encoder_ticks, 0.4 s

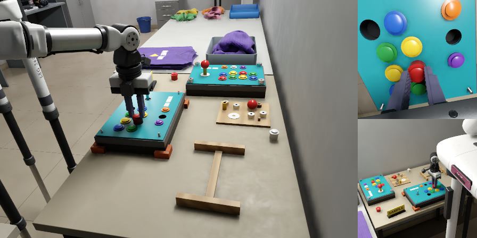R joints 57 102 -96 127 -85 78 -29, 621 37 86, 0 -1 -100, 99 15 0, 22. Torso joints 611. Base. Camera 1004 -554 480, -33 78 -52, 93 35 -7
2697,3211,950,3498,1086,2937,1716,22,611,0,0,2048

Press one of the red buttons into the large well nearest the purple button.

2688,3194,916,3495,1053,2920,1722,0,611,0,0,2048
